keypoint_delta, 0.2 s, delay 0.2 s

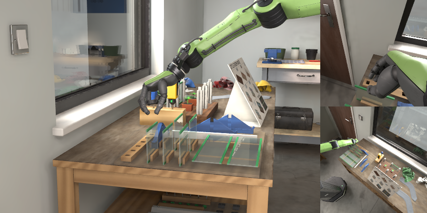R -25 281 1372, -10 89 -44, -96 2 26, 16, tips 15 31 124, 24 63 126, 6 63 125, -10 40 66. Base. Camera 451, 0 19 98, 100 0 0

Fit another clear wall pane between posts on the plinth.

R498543501505500498497501500t500499500i500500500m500500500r500500500 B500500500
